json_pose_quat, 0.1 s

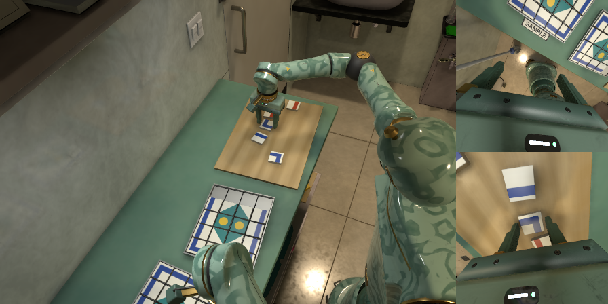R 489 -482 878, 0 0 -100, 95 -30 0, 52. L 477 250 1087, 1 0 -100, 1 -100 0, 110. Base. Camera 391 454 1801, 17 -64 -75, -98 -18 -8
{"right": {"position": [0.489, -0.482, 0.878], "rotation": [0.001, 0.807, 0.590, -0.001], "gripper": 0.052}, "left": {"position": [0.477, 0.250, 1.087], "rotation": [0.001, 1.000, 0.005, 0.005], "gripper": 0.110}, "base": [0.000, 0.000, 0.000]}

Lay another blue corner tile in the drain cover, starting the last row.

{"right": {"position": [0.488, -0.481, 0.878], "gripper": 0.039}}
